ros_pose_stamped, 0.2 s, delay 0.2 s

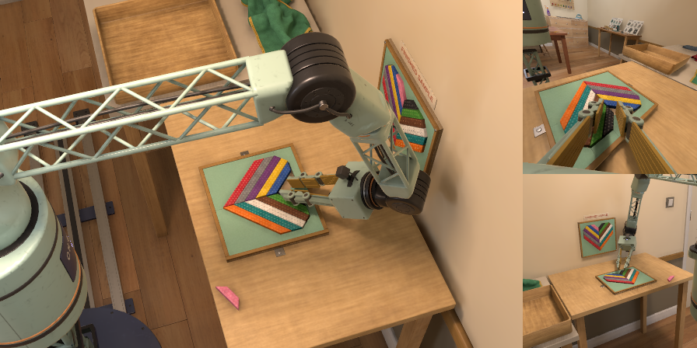R 695 90 862, -59 60 -54, 71 70 0, 32. Camera 363 -850 2343, 15 56 -82, 95 -30 -3
pose: {position: {x: 0.6947, y: 0.0900, z: 0.8622}, orientation: {x: -0.338, y: -0.809, z: -0.186, w: 0.444}}
gripper: {position: 0.0317}

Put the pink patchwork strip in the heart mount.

pose: {position: {x: 0.6507, y: 0.0426, z: 0.8874}, orientation: {x: -0.367, y: -0.802, z: -0.198, w: 0.427}}
